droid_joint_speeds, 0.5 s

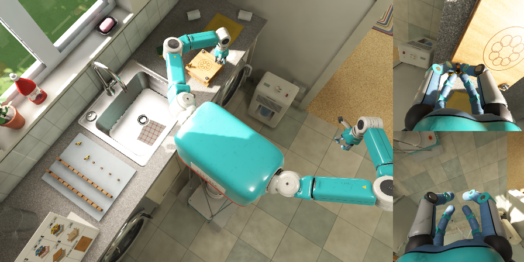R joints 115 85 -117 109 111 -73 96, 418 -384 230, 0 0 -100, 50 -86 0, 26, tips 0 -20 123, 20 0 123, 0 20 123, -20 0 123. L joints 66 68 -71 85 -90 79 -168, 503 401 93, 0 0 -100, -95 32 0, 13, tips 0 13 124, 13 0 123, 0 -14 124, -12 0 123. Torso joints 556. Base. Camera -308 -126 1438, 26 24 -93, 64 -77 -3

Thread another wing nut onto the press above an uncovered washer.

[0.00, 0.00, 0.00, 0.00, 0.00, 0.00, 0.00, 0.79, 0.000, 0.000, 0.000, 0.000, 0.000, 0.000, 0.000, 0.000, 0.000, 0.000, 0.000, 0.000, 0.27, 0.14, 0.12, 0.07, 0.17, 0.34, 0.92, 0.80, 0.000, 0.014, -0.001, 0.012, 0.000, 0.000, 0.000, -0.010, 0.000, -0.011, 0.000, 0.000, 0.000, 0.000, 0.000, 0.000]
